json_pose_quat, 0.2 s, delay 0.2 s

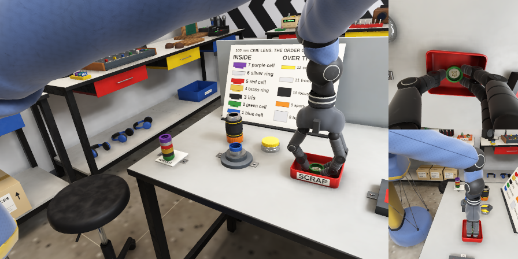R 594 -727 28, 0 0 -100, -23 -97 0, 29, tips 0 -26 176, 15 26 177, -15 25 177. Camera -87 -674 468, 83 35 -43, 33 -93 -12
{"arm": {"position": [0.594, -0.727, 0.028], "rotation": [0.002, -0.993, 0.115, 0.001], "gripper": 0.029, "thumb": [0.000, -0.026, 0.176], "index": [0.015, 0.026, 0.177], "middle": [-0.015, 0.025, 0.177]}}

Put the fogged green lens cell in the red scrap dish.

{"arm": {"position": [0.594, -0.727, 0.030], "gripper": 0.033, "thumb": [0.000, -0.029, 0.176], "index": [0.015, 0.028, 0.177], "middle": [-0.015, 0.028, 0.177]}}
